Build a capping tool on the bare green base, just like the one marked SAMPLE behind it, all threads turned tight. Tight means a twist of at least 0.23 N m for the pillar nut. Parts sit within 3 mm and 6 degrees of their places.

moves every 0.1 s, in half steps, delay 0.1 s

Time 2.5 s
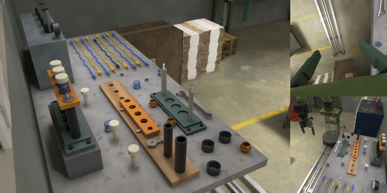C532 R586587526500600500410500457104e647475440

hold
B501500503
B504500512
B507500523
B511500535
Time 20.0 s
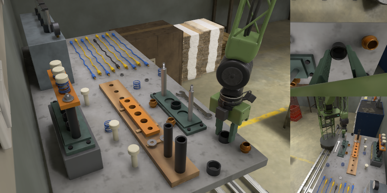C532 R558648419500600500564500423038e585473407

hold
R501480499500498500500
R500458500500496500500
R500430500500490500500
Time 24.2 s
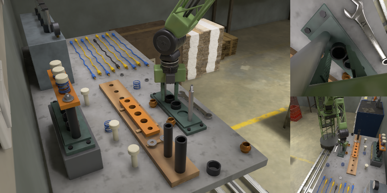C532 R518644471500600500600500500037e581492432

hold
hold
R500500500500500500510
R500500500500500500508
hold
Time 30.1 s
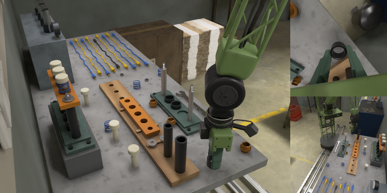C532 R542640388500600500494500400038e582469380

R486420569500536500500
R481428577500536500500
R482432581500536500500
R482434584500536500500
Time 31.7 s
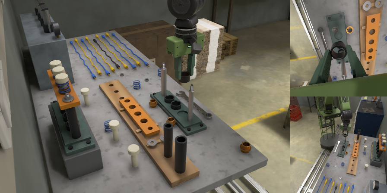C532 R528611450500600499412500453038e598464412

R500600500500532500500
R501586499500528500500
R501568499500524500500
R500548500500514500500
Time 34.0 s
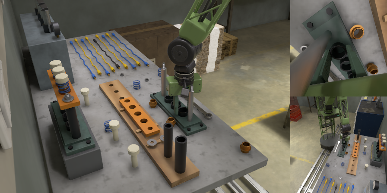C532 R528645450500600500402500482038e582483421

R500500500500500500497
R500490500
R500472500
R500444500500504500500
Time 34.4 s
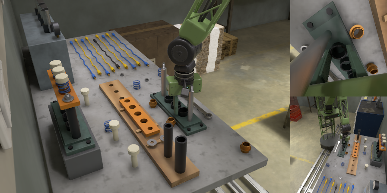C532 R528644450500600500402500482039e582483420

R500418500500508500500
R501402499500512500500
R503394497500512500500
R511398488500512500500
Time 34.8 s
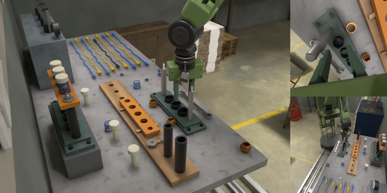C532 R528628450500600500401500488039e590473416

R522404476500512500500
R536424460500512500500
R551450447500512500500
R562480435500510500500
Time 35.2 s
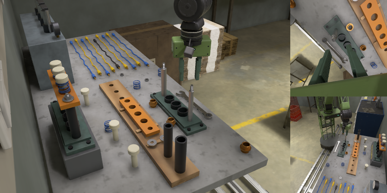C532 R533608445500600500400500497039e602459408

R569502428499510499500
R570520426499512499500
R570530426500512500500
R569536428500512500500
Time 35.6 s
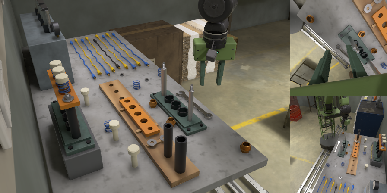C532 R548607430500600500400500505039e610451400

R568542432499512499500
R561554436499512499500
R557566441499512499500
R547576451499512499500
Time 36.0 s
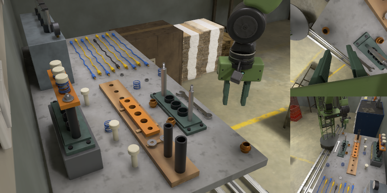C532 R562616415499600500401499514039e610450395

R535584464500512500500
R520582478500510500500
R512572487500508500500
R505554494500506500500
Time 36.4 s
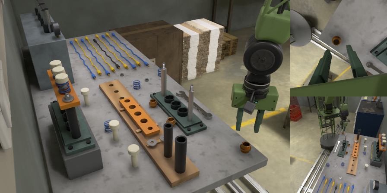C532 R570634407500600500403499522039e598459396

R503536497
R500520500500502500500
R500508500
hold
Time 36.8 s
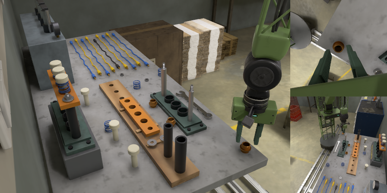C532 R571642406500600500403500525039e590465399

hold
hold
R500504500
R500508500
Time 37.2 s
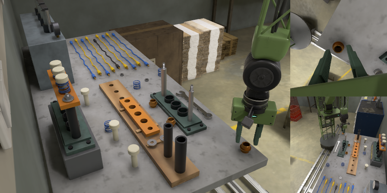C532 R571643406500600500403500526039e590465399

R500512500
R500512500
R500510500
R500510500
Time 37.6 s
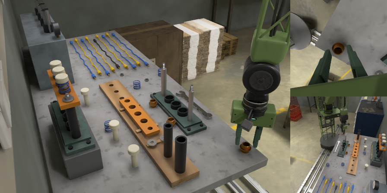C532 R571645406500600500403500526039e588467399

R501512499
R501512499500500500476
R500508500
hold
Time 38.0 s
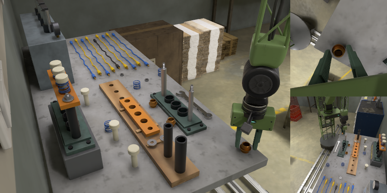C532 R571647406500600500403500526037e586469400

hold
hold
hold
hold
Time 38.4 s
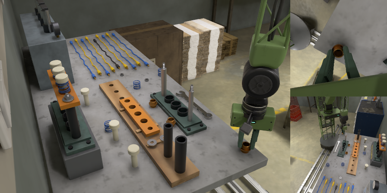C532 R571648406500600500403500526023e586470400

R500480500
R494460503500502500500
R475444510500506500500
R450442519499512499500
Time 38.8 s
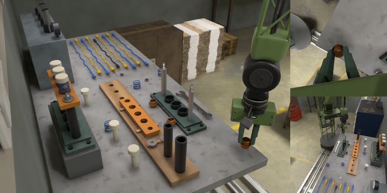C532 R570642406500600500404499527023e589466399

R426450527499514499500
R411464535500514500500
R401478537500516500500
R400484538501516501500
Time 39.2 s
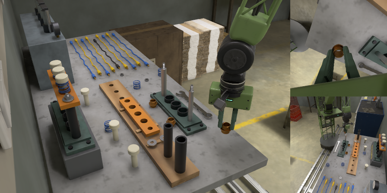C532 R553632413500600500407501537023e594462397

R400488538501514501500
R398490540501514501500
R397492539501516501500
R398490537500516500500
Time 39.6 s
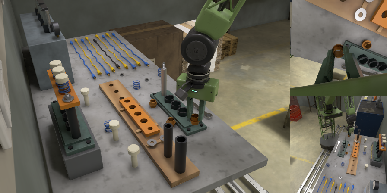C532 R531630421501600500412500547023e589467399

R400492538500514500500
R398494540500514503500
R401500540500516503500
R407506537501514501500
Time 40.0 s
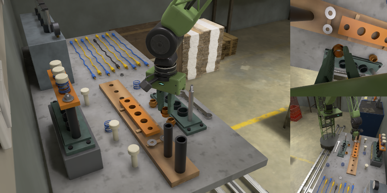C532 R509628429500600500418501557023e581476402

R425518529501512501500
R444528519501510501500
R471530511
R489528503499502501500
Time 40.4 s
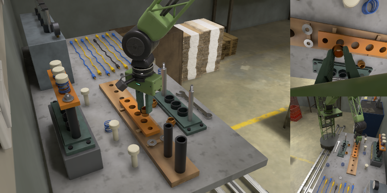C532 R494632435501600500423500564023e572487405

R499516501
hold
hold
hold
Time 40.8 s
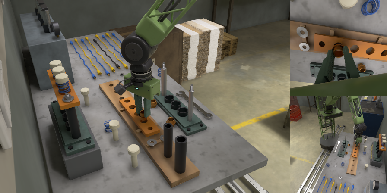C532 R494635435500600500423500564023e570490406

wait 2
R501502499
R500506497
R499508499
R500510500
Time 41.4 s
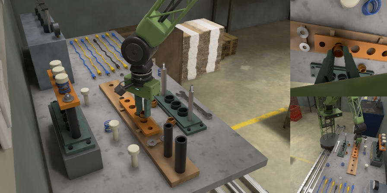C532 R494636435500600500423500564023e570490406

R500510500
R500510500
R500512500
R500512500
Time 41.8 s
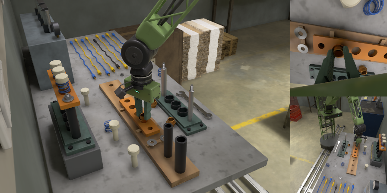C532 R494638435500600500423500564023e569491407

R500512500
R500508500
hold
hold
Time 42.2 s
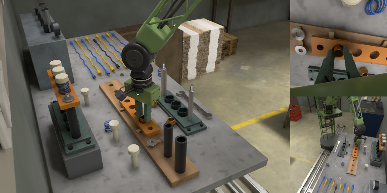C532 R494641435500600500423500564023e568493407

hold
R500502500501500499510
R500502500501500499508
R500500500500500500500
hold
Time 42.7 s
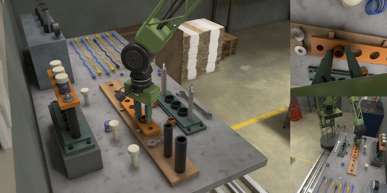C532 R494641435500600500423500564031e568493407

R500492500500502500507
R501476499
R507456501500506500500
R519440503500516500500
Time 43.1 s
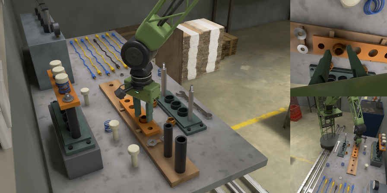C532 R494639435500600500424500565039e569492406

R539444508500524500500
R566468514500530500500
R580498519500532500500
R583526519500532500500
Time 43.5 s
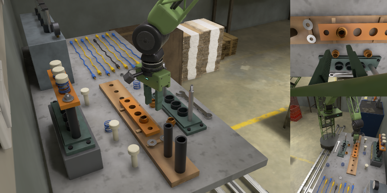C532 R504628437500600500438500578039e577482406

R569546514500530500500
R543556509500524500500
R520552505499518499500
R507540501499510499500
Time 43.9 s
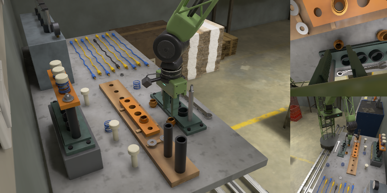C532 R517638440500600500455500589039e580481411

R500524500501504499500
R500510500
hold
R500500500
